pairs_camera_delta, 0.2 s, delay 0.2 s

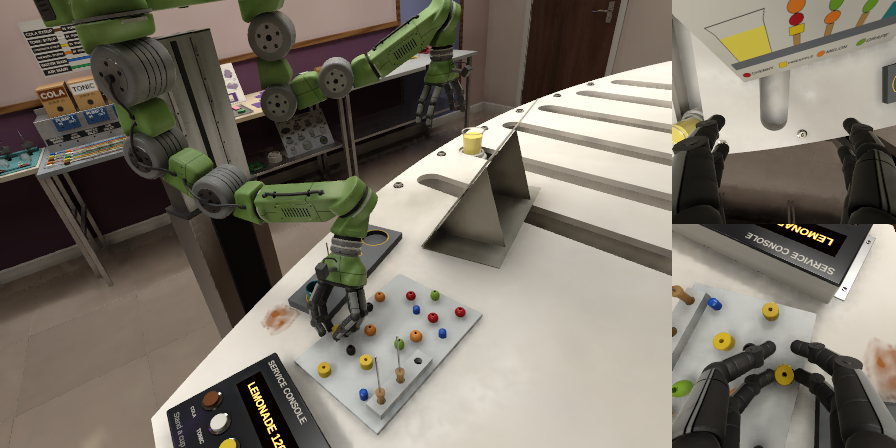R -4 205 741, -14 99 5, -87 -15 46, 15, tips 18 -16 146, 18 15 146, -18 18 146, -18 -18 146. L 304 -317 1102, 14 84 52, -78 42 -47, 126, tips 18 74 147, 18 -74 147, -18 -74 147, -18 74 147. Base. Camera 595, -14 -84 -52

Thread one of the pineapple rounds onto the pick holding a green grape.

R: position x=-14 y=-62 z=-2 rotation rx=-0.2 ry=-0.6 rz=-0.5 grip=-15 thumb thumb_x=+0 thumb_y=+5 thumb_z=-1 index index_x=+0 index_y=-6 index_z=-2 middle middle_x=+0 middle_y=-9 middle_z=-3 ring ring_x=+0 ring_y=+9 ring_z=-3 | L: position x=+0 y=+0 z=+0 | base forward=+0 left=+0 turn_left=+0.0
